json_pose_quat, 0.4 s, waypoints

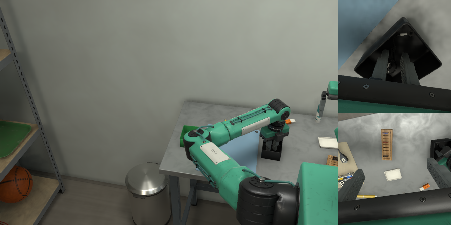R 547 2 311, 0 0 -100, 0 100 0, 110. L 641 200 25, 0 1 -100, 56 -83 -1, 22. Camera -522 286 1093, 76 24 -61, 26 -96 -6
{"right": {"position": [0.547, 0.002, 0.311], "rotation": [0.001, 0.000, -1.000, 0.001], "gripper": 0.110}, "left": {"position": [0.641, 0.200, 0.025], "rotation": [0.004, -0.956, -0.292, -0.003], "gripper": 0.022}}

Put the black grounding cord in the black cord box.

{"right": {"position": [0.547, 0.003, 0.311]}, "left": {"position": [0.641, 0.200, 0.095], "rotation": [0.004, -0.955, -0.296, -0.006], "gripper": 0.062}}
